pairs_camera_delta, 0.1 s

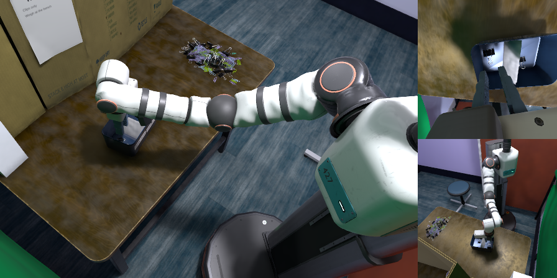R -257 -28 846, -17 55 82, 19 -79 58, 22. Camera 822, 14 -54 -83

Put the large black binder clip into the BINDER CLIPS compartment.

position x=-3 y=+22 z=+29 rotation rx=+0.0 ry=-0.6 rz=-0.4
